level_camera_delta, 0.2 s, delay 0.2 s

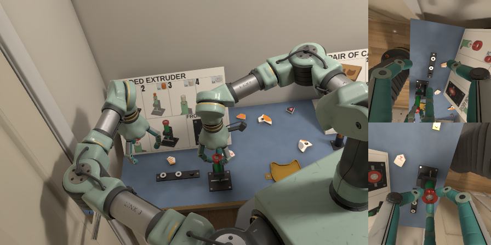R -23 924 701, 0 100 -1, -30 0 -95, 26, tips 0 -21 146, 19 11 146, -17 11 146. L -261 871 720, 0 100 0, -64 0 77, 79, tips 0 48 147, 41 -24 147, -41 -24 147. Base. Camera 1079, -10 73 68, 99 14 0

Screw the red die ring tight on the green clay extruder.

R502499500500615499485t500526485i468483478m527477478 L500500500500500500499t500500500i500500500m500500500 B500500500
